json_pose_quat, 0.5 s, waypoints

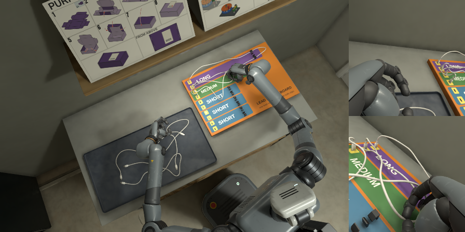R 634 -395 39, -3 21 -98, 99 15 0, 0, tips 17 36 108, 24 51 109, 6 44 66, -13 42 58. L 630 69 116, -26 -72 -64, -97 19 17, 9, tips 18 -28 107, 26 -64 109, 6 -44 74, -13 -40 67. Base. Camera 286 218 1508, 25 -14 -96, -63 -77 -5
{"right": {"position": [0.634, -0.395, 0.039], "rotation": [0.082, -0.648, -0.754, -0.070], "gripper": 0.000, "thumb": [0.017, 0.036, 0.108], "index": [0.024, 0.051, 0.109], "middle": [0.006, 0.044, 0.066], "ring": [-0.013, 0.042, 0.058]}, "left": {"position": [0.630, 0.069, 0.116], "rotation": [0.373, 0.603, -0.676, 0.203], "gripper": 0.009, "thumb": [0.018, -0.028, 0.107], "index": [0.026, -0.064, 0.109], "middle": [0.006, -0.044, 0.074], "ring": [-0.013, -0.040, 0.067]}, "base": [0.000, 0.000, 0.000]}

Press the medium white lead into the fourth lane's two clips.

{"right": {"position": [0.624, -0.384, 0.092], "rotation": [0.021, -0.685, -0.728, -0.017], "thumb": [0.018, 0.040, 0.106], "index": [0.024, 0.047, 0.107]}, "left": {"thumb": [0.018, -0.029, 0.107], "ring": [-0.013, -0.040, 0.066]}}
